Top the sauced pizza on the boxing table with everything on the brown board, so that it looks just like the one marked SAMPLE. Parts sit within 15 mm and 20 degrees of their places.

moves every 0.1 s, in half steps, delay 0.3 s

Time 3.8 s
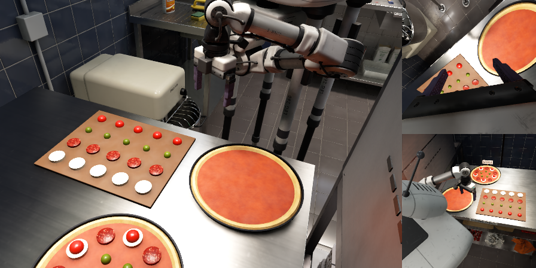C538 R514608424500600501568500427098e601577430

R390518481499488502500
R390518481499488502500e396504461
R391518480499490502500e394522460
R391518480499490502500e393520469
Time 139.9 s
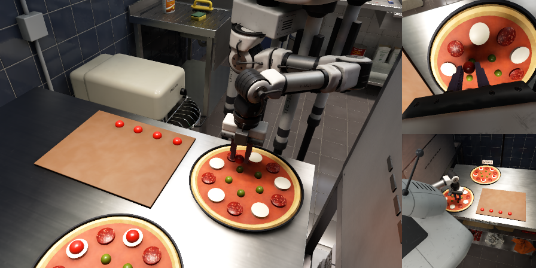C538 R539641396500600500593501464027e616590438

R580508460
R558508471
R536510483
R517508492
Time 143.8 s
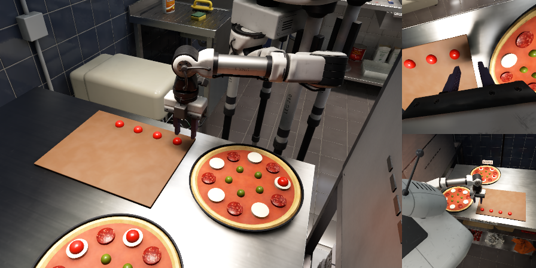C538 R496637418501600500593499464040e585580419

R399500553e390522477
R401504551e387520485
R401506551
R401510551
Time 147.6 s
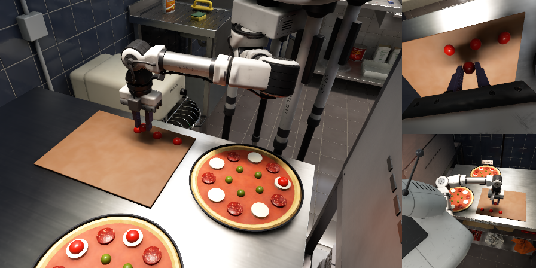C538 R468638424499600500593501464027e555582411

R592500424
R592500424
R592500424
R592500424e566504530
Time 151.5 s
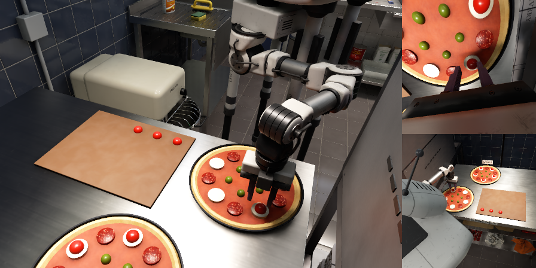C538 R544641363500600500593500464036e606593428

R415496576
R413498576
R413498576
R414500577
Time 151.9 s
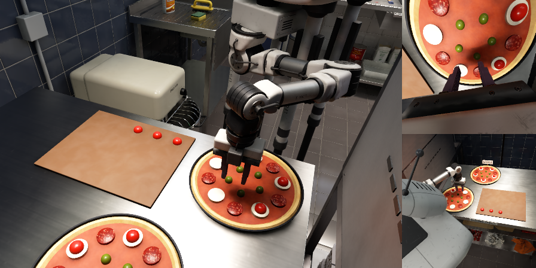C538 R528637377500600500593500464040e603590426

R415500576
R415500576
R414500577
R414500577
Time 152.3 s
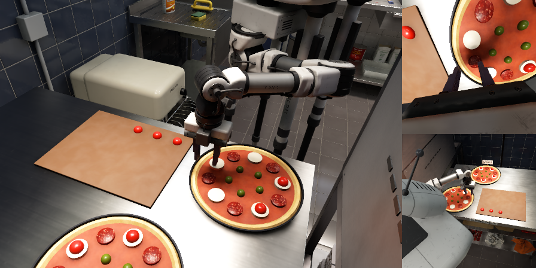C538 R511637392500600500593500464040e596588422

R414500577
R415500576
R413502576
R413504576
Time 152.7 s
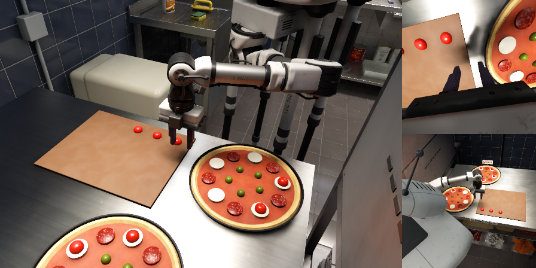C538 R494637408500600500593500464040e585585417

R414506577
R415510576
R418516572
R431524560e422496498
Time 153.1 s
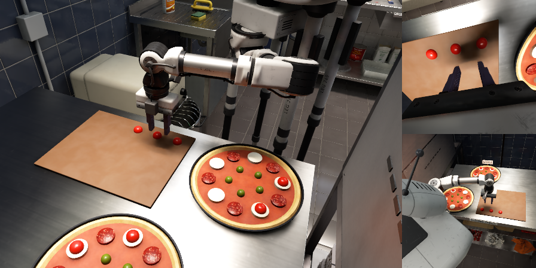C538 R476637423501600500593499464040e567582412

R450530546501500503500
R471528526
R487522513
R496512502
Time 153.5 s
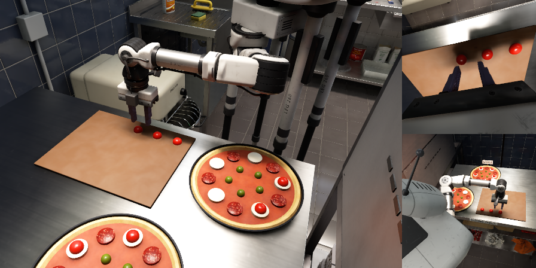C538 R461641436501600500593499464040e549581411

hold
hold
R500500500
hold
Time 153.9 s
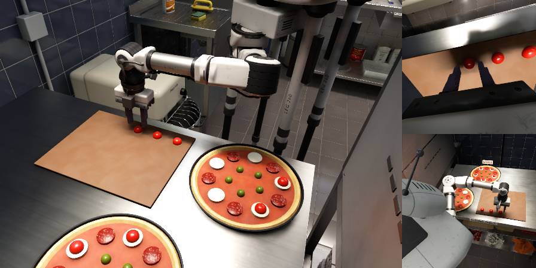C538 R458645439500600500593500464040e544582411

R500510500500500500497
R501528498
R501534498
R499524497
R498510499500500500497
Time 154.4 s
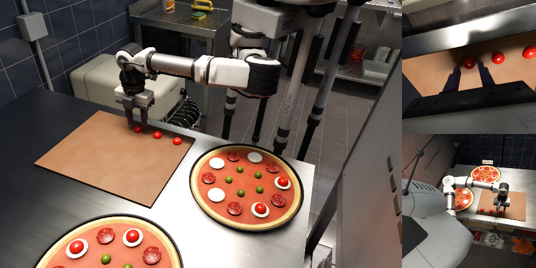C538 R458646439500600500593500464040e544582411

R500504500500500500497
hold
R500500500500500500497
R500500500
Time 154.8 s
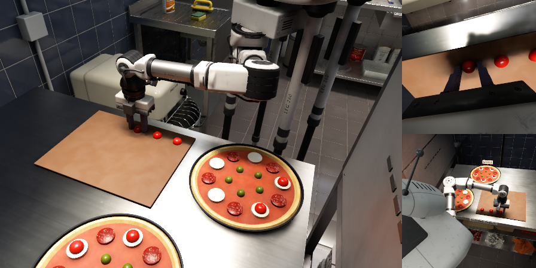C538 R458651439500600500593500464034e544585410

R500500500500500500497
hold
R500496500500500500497
R500480500
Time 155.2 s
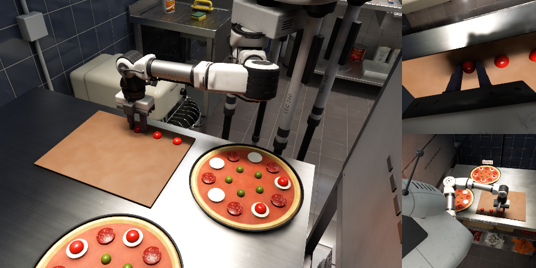C538 R458651439500600500593500464029e544585410

R506460499500500500497
R527450492500500500497
R553452482500500500497
R579464471500500500497
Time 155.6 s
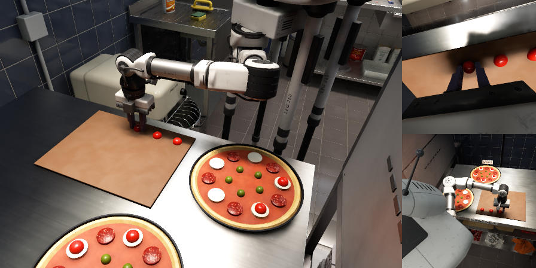C538 R458648439500600500593500464028e544584410

R598476465500500500497
R609486463499500497497
R612492462
R609498463501500498497
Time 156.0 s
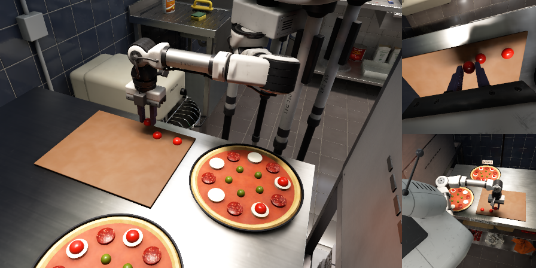C538 R470640435499600500593501464028e555580411

R609500463
R609500463
R611500461
R612502462
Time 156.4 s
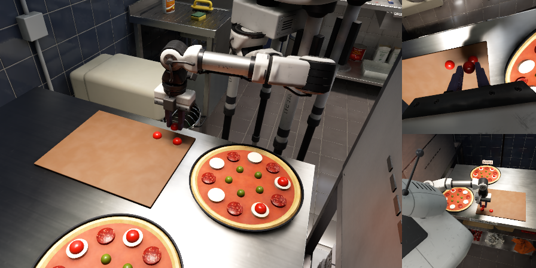C538 R492638427500600500593500464027e579582416

R612502462e598520569
R612502462
R609502463
R609506463
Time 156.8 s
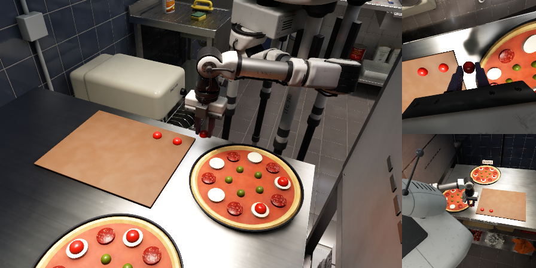C538 R515638420499600500593501464027e602588426

R607510463
R593514469
R572516476
R544518484
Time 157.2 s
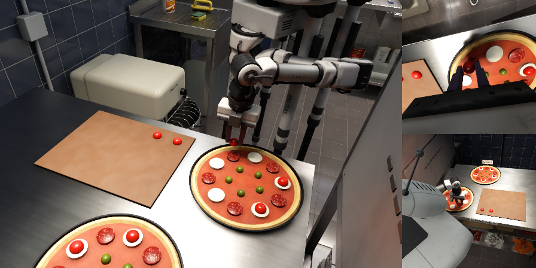C538 R537639412499600500593501464027e619593441

R523518491
hold
hold
R500500500
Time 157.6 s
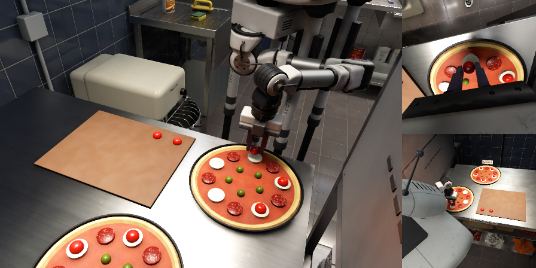C538 R550642408499600500593501463027e627598451

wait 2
R500514500
R500526500
R500524500
R500512500500500500509
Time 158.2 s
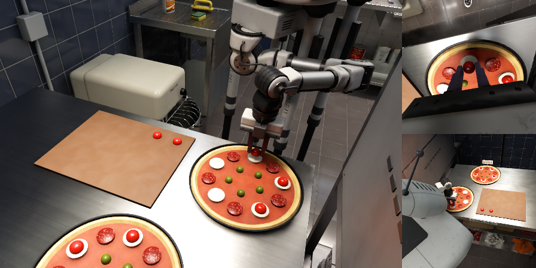C538 R550643407500600500593500464027e628599452

R500504500
hold
hold
hold
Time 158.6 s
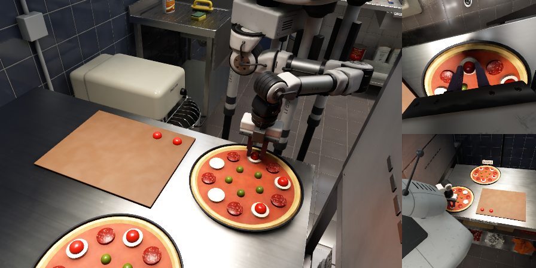C538 R550647407500600500593500464027e628601452

hold
R500482500
R494462501500500500504
R473454508
R444460518
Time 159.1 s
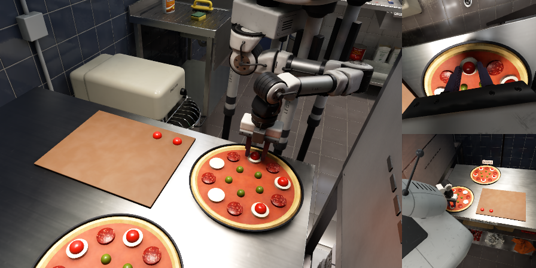C538 R550648407500600500593500464036e628601452

R419472527
R404482532
R397490535
R396494533e428464432
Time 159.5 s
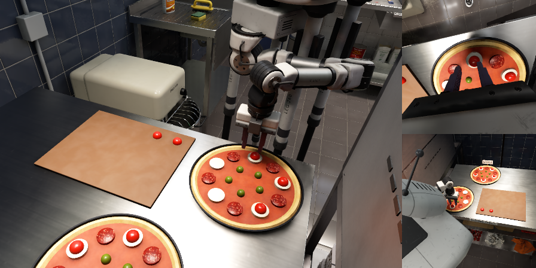C538 R545640409500600500593500464036e625596448

R396498533
R396500533
R396500533
R396500533
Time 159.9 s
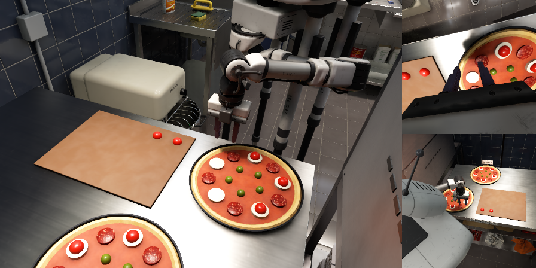C538 R525637416500600500593500464040e612590435

R397502535
R397506535
R397512535
R401516532
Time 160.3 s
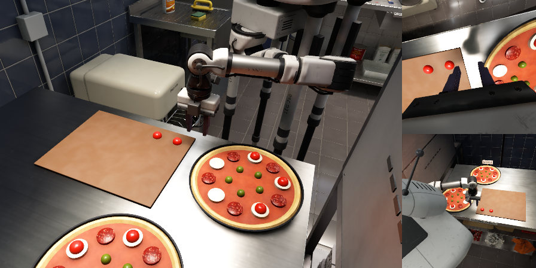C538 R504637422501600500593500464040e594584422

R416524528
R438530521
R463528512
R485522504
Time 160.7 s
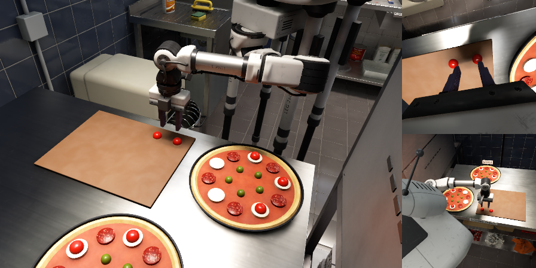C538 R484639429501600500593499464040e572581414

R497512501
R500504500499500502500
hold
hold
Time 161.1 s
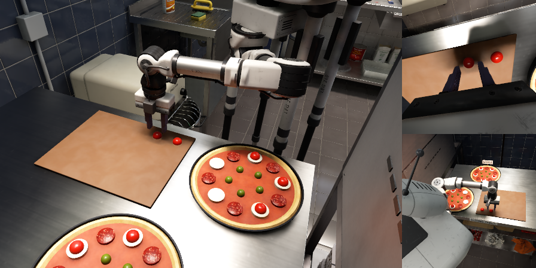C538 R475644432501600500593499464040e562583411

R500518500500500500497
R501534498
R500532500
R500518500
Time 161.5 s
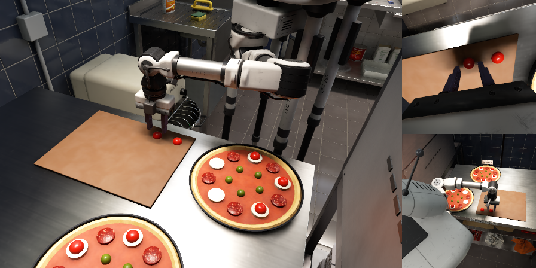C538 R475645432500600500593500464040e563583411

R500506500500500500497
R500502500500500500497
hold
R500500500500500500497
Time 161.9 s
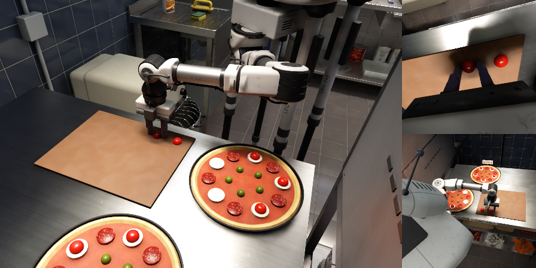C538 R475650432500600500593500464037e562586411

hold
R500500500500500500497
hold
R500500500500500500497
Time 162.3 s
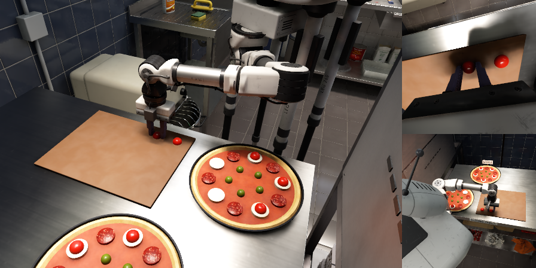C538 R475651432500600500593500464031e562586410

R500484500
R501462498500500500497
R513450480500500500497
R531450458500500500497
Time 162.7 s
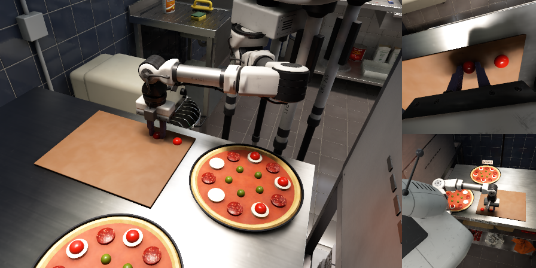C538 R475651432500600500593500464029e562586410

R550462433500500500497
R562474414500500500497
R570486407500500500497
R570490403
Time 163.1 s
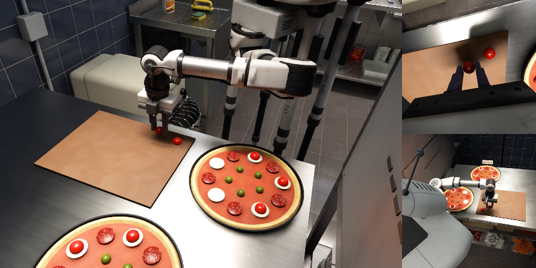C538 R478642428500600500593500464028e566583412

R572496404500500500497
R572500404e552508520
R569502404
R569502404
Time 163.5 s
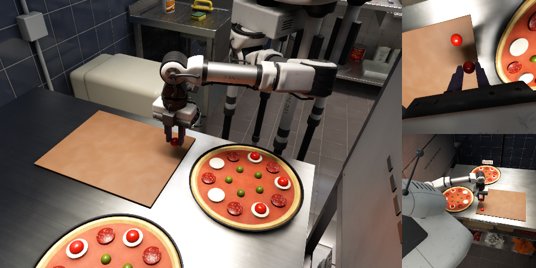C538 R493638408499600500593501464027e581585416

R571504405
R571508405
R561514416
R549518431
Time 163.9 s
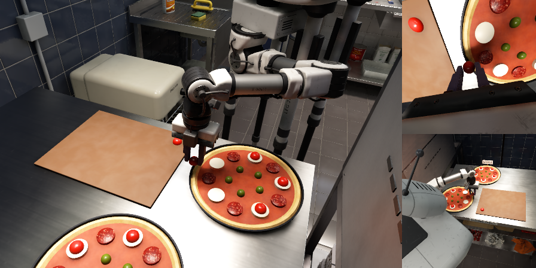C538 R507638388499600500593501464027e590587419

R532520456
R516518477
R506512492
hold
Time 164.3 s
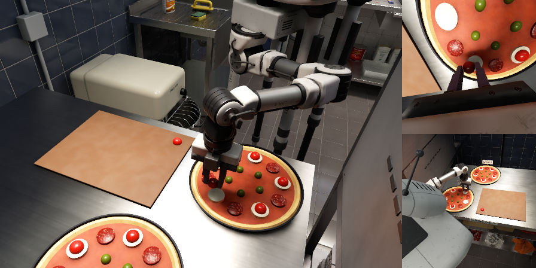C538 R518641373499600500593501464027e594590420

hold
hold
R500514500
R500526500
R500526500
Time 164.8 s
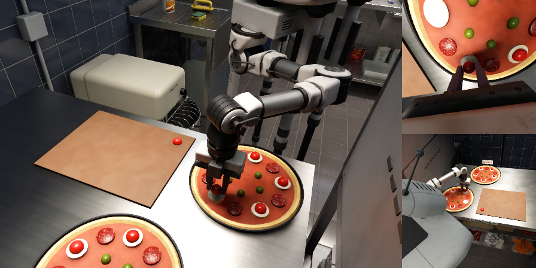C538 R520644371499600500593501464027e595592420

R500514500501500498509
hold
hold
hold
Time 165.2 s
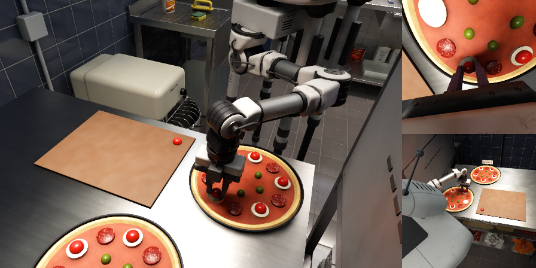C538 R520647371499600500593501464027e595594420

hold
hold
hold
hold
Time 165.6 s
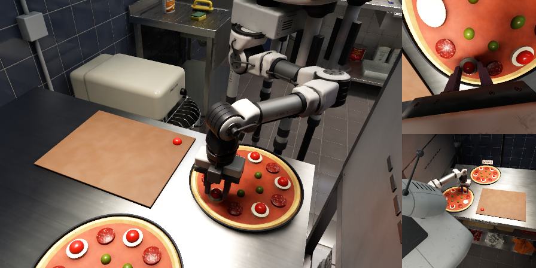C538 R520648371500600500593500464036e595594420

R499480502
R497460505500500500504
R485450529
R472458556
R458470580
R451482595500500500500
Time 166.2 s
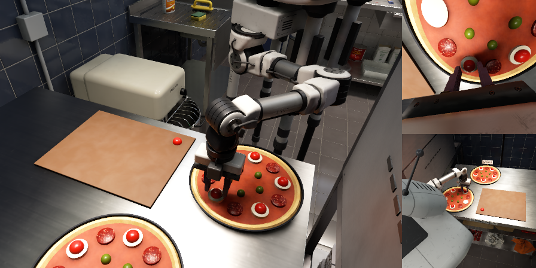C538 R519644371500600500593500464036e595592420

R446492601
R447498604
R445502603
R445504603
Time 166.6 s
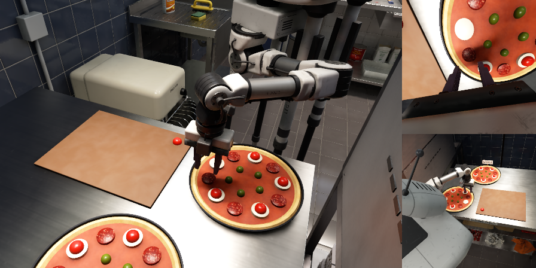C538 R512637385500600500593500464040e594587421

R446510601
R450516599
R459526583
R469532561
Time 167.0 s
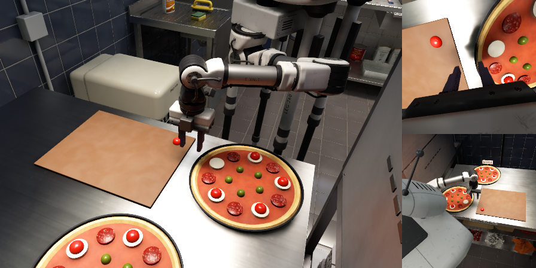C538 R501637406500600500593500464040e590585420

R481530535e480502491
R492524516
R498512503
hold
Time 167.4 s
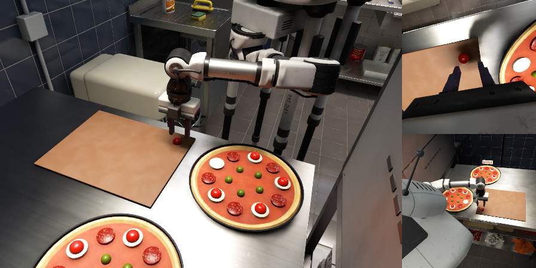C538 R493642423500600500593500464040e582584416

hold
R500500500
hold
R500510500500500500497
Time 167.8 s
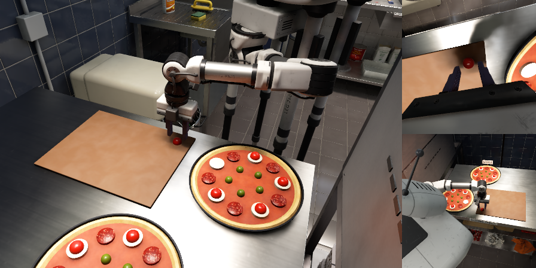C538 R492645425500600500593500464040e581584416

R498528499
R497534498
R498524499
R500510500499500502497
hold
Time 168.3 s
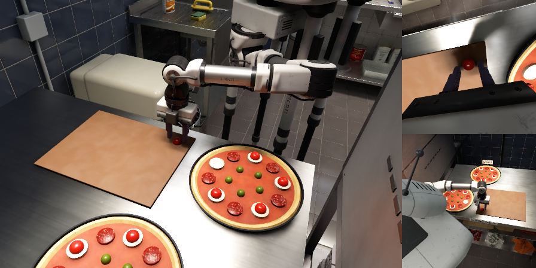C538 R492648425500600500593500464040e581585415

R500502500500500500497
hold
R500500500500500500497
R500500500
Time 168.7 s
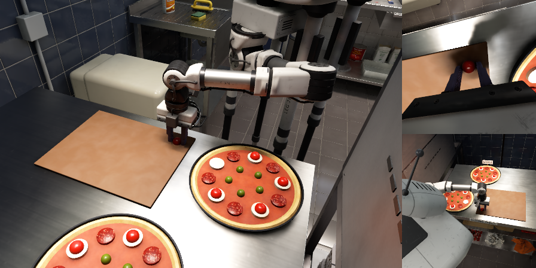C538 R491651425500600500593500464031e581587415

R500500500500500500497
R500498500
R500482500500500500497
R503466499500500500497
R513452492500500500497
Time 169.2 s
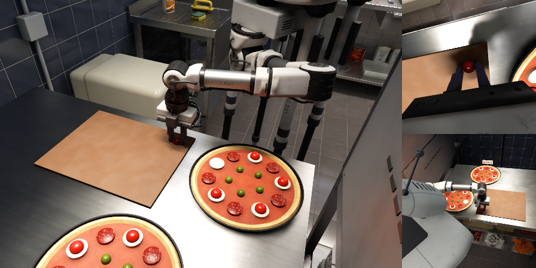C538 R491651425500600500593500464029e581587415

R526448479500500500497
R546456461500500500497
R562472448500500500497
R573486438
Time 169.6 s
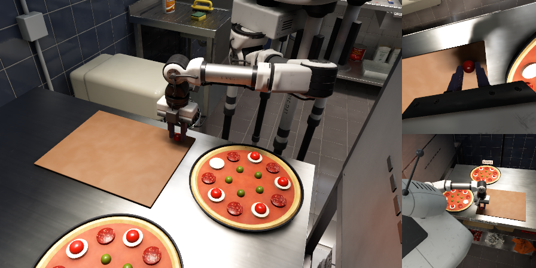C538 R492645425500600500593500464028e582585416

R576494438500500500497
R576502438
R572508440
R562516448
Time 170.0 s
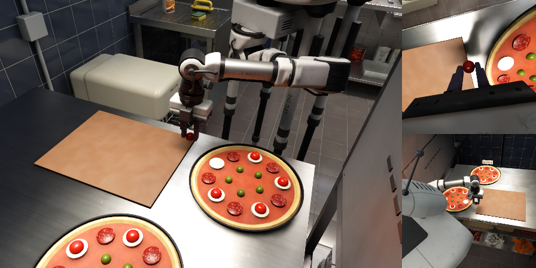C538 R503638415499600500593501464027e593585422

R548522460
R528522476
R512516489
R502510497
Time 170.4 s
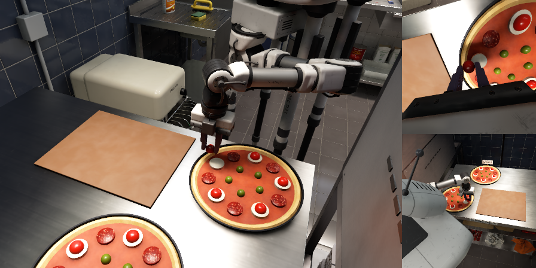C538 R518640403499600500593501463027e604589428

R500504500
hold
hold
R500514500
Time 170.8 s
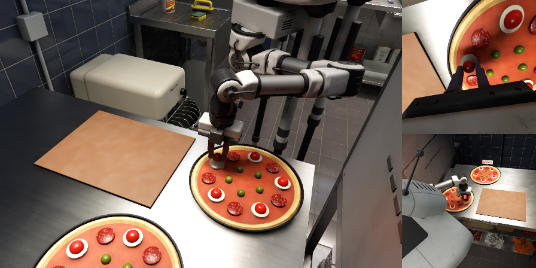C538 R521643400499600500593501463027e607591429

R500526500
R500524500
R500512500500500500509
hold
R500502500
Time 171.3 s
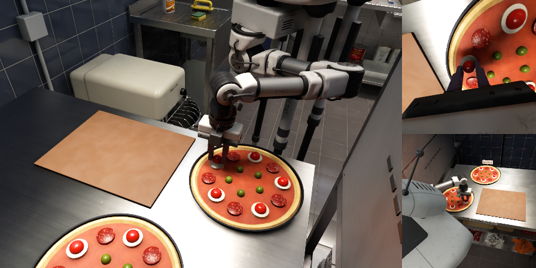C538 R521646400499600500593500464027e607592429

hold
hold
hold
R500482500
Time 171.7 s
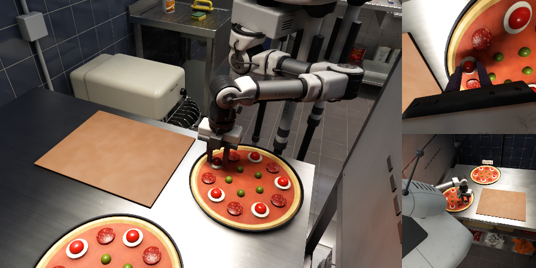C538 R521647400500600500593500464037e607593429

R500462500500500500530
R497440501
R491428499
R482416495e476450496
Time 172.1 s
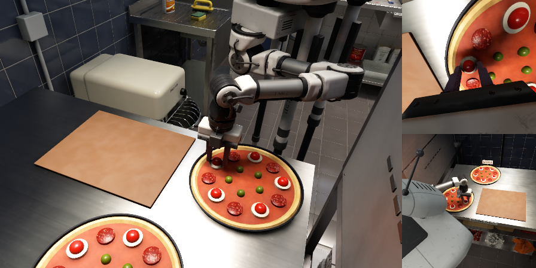C538 R521645400500600500593500464043e607593429

R474412492
R473418494
R476432496
R482450495
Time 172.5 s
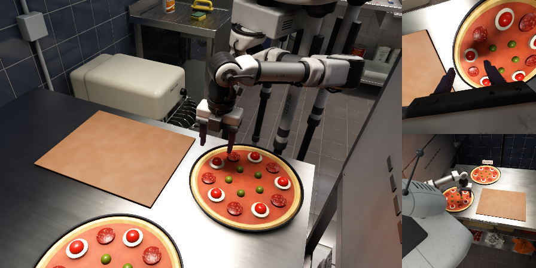C538 R519630399500600500593500464066e604586429

R488466497
R492480497
R497488498
hold
